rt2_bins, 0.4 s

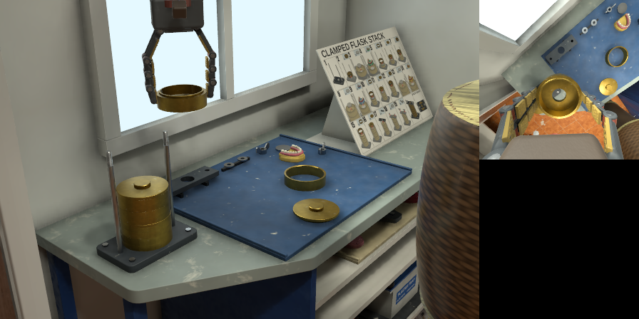R 646 181 274, 1 1 -100, -52 -85 -1, 95. Base. Camera -200 819 568, 68 -63 -38, -69 -73 -3

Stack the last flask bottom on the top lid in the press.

0 112 195 137 127 128 123 90 128 128 128
